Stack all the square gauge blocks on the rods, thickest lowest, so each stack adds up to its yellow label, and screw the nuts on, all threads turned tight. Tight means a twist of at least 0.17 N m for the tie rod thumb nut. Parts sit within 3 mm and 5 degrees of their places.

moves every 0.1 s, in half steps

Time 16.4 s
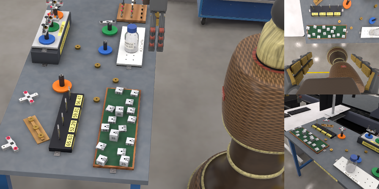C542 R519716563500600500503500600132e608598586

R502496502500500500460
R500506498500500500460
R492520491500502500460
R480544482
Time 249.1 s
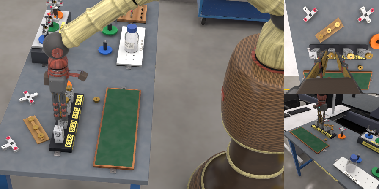C542 R441785547499600499491501600030e533667569

R502494502500372502500
R502494502502372502500
R500496502502372500500
R502498500500372500500
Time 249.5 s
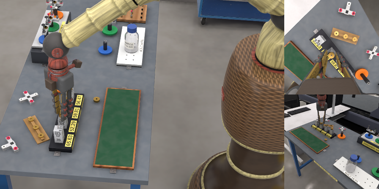C542 R441785547499600499416500555030e533667569

R502498502500372500500
R502496502500372502500
R502494502500372502500
R504494499500372500500
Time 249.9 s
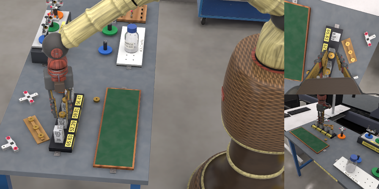C542 R441785547500600499405499469030e533667569

R504496501500372500500
R502496502500372500483
R502496502500372502500
R502496502500380502500
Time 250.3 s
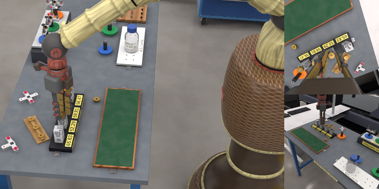C542 R441785547500600499465499406030e533668569

R504496501500420502500
hold
hold
hold
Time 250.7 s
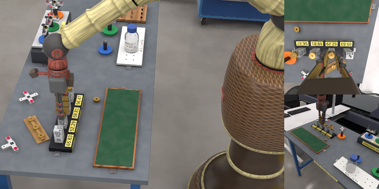C542 R441785547499600499499499400022e533667568

hold
hold
R502496502500550498500
R502496502500600498500
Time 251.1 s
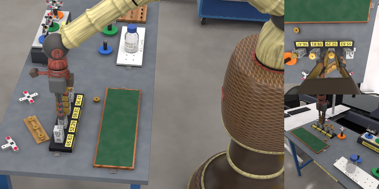C542 R441785547500600499488499401021e533667568

R502496502500626500500
R502496502500626500500
R502496502498628500500
R503496504498628500500
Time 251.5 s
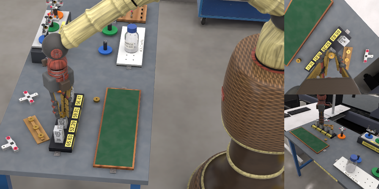C542 R441785547500600499416499446021e533667569

R503496504498628500500
R503496504500628500500
R502496502500628500500
R502496502498628500500
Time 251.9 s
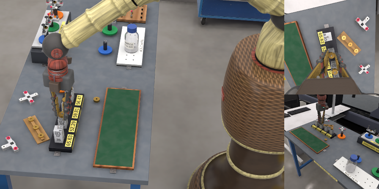C542 R441785547500600499405500532021e533667569

R502496502498628500500
R502496502498628500500
R502496502498628500500
R502496502498628500500
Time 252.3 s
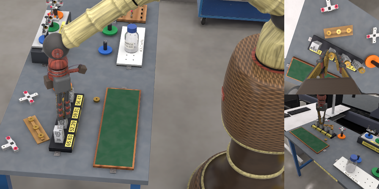C542 R441785547499600499466500594021e533667569

R502496502498628500500
R502496502498628500500
R502496502498628500500
R502496502498628500500
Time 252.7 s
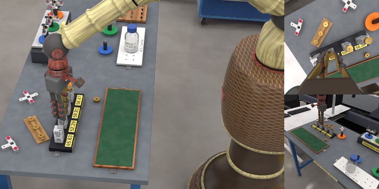C542 R442785547499600500552500586021e533667568

R502496502498628500500
R502496502498630500500
R502496502498630502500
R502496502500628502500
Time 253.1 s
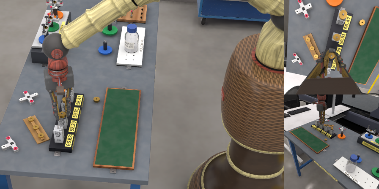C542 R442785547500600500599500512021e533667568

R502496502500628500500
R502496502500628500510
R502496502500628500509
R502496502500620502500
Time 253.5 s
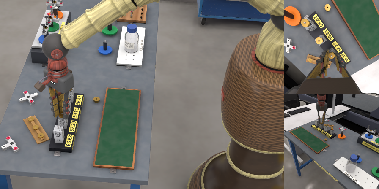C542 R442785547500600500572500431021e533668568

R502496502500578502500
R502496502500532500500
hold
hold
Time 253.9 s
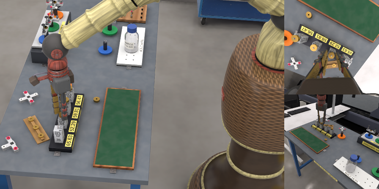C542 R442785547500600500544500410030e533668568

hold
hold
hold
hold
R502496502500452500500
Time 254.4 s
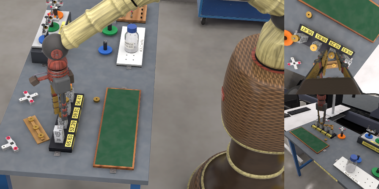C542 R441785547500600500546500411030e533668568

R503496504500406500500
R503496504500380500500
R505496503500378500500
R504496501500376500500
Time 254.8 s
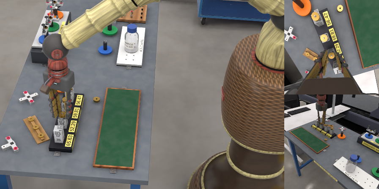C542 R442785547500600500596500473030e533667568

R502496502498376500500
R503496504500378500500
R503496504500378500500
R502496502500378500500
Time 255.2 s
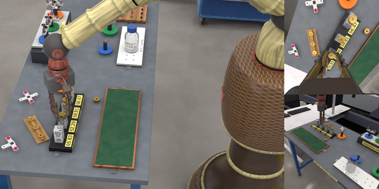C542 R442785547499600500583501555030e533667568

R502496502500376500500
R503496504500376502500
R503496504500378502500
R500494502500378500500
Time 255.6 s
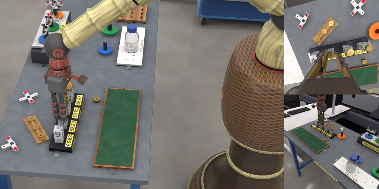C542 R442785547499600499513501599030e533666569

R500494502500378500500
R500496502500376500500
R502498502500376500483
R502496500500378502500
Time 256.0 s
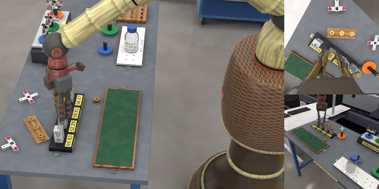C542 R441785547500600498433501574030e533667569

R502496502500386502500
R502496502500424502500
R502496502
hold
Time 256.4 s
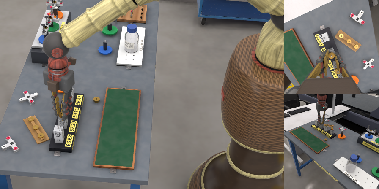C542 R441785547499600498408500538022e533667569

R502496502500500500500
hold
hold
hold
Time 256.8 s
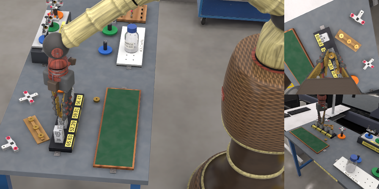C542 R441785547499600498408500538021e533667569

R502496502500548500500
R502496502500596500500
R502496502500620500500
R502496502500622500500
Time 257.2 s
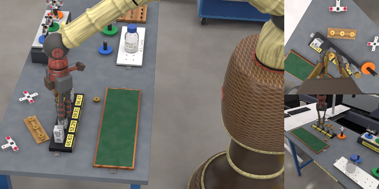C542 R441785547499600499448500585021e533667569

R502496502498622500500
R502496502498622500490
R502496502498622500500
R502496502498622500500
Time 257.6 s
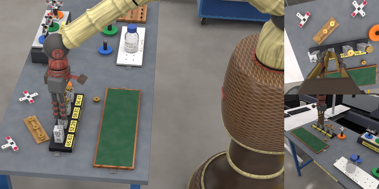C542 R442785547499600500530500595021e533667569

R502496502498622500500
R502496502498624500500
R502496502498624500500
R502496502498618500500
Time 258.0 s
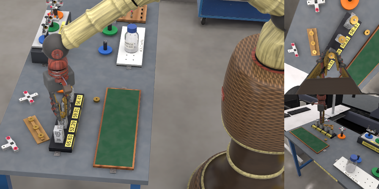C542 R442785547500600500592500540021e533667568

R502496502498596502500
R502496502498570502500
R502496502500538502500
hold
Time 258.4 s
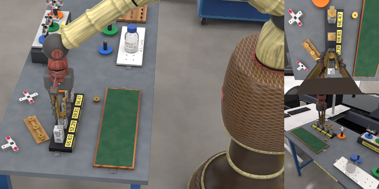C542 R442785547500600500600500499021e533667568

hold
hold
R502496502498546500500
R502496502498584500500
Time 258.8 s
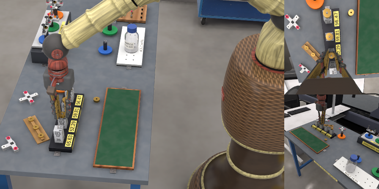C542 R442785547500600500598500479021e533667568

R502496502500570502500
R502496502500530502500
hold
hold
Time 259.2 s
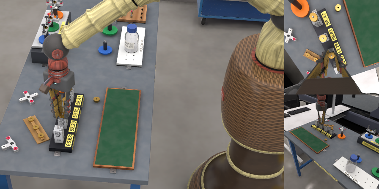C542 R442785547499600500591500459021e533667568

R502496502500512500500
R502496502500520500500
R502496502500518500500
hold
